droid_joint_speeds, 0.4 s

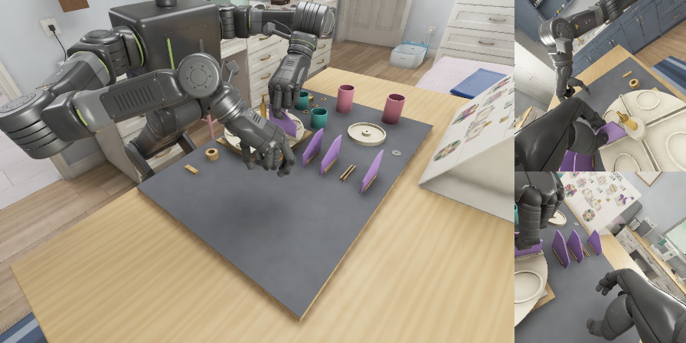R joints 89 51 -72 102 -107 69 -153, 553 -163 969, 0 0 -100, 91 42 0, 50, tips 15 14 124, 24 79 125, 6 80 125, -10 40 66, -21 39 59. L joints 96 27 -77 95 100 -65 -14, 470 -3 994, 1 -7 -100, -15 99 -7, 0, tips 15 -38 124, 24 -51 126, 6 -54 125, -11 -43 56, -22 -42 51. Torso joints 232. Base. Camera 839 -500 1341, -51 55 -66, 76 65 -5

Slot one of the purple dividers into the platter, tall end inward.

[0.00, 0.00, 0.00, 0.00, 0.00, 0.00, 0.00, 0.47, 0.000, 0.000, 0.000, 0.000, 0.000, 0.000, 0.000, 0.000, 0.000, 0.000, 0.000, 0.000, 0.000, 0.000, 0.000, 0.01, 0.01, -0.06, 0.00, 0.01, 0.05, -0.02, 1.00, 0.000, 0.000, 0.000, 0.000, 0.000, 0.000, 0.000, 0.000, 0.000, 0.000, 0.000, 0.000, 0.000, 0.000, 0.000, 0.000, 0.000, 0.000, 0.000]
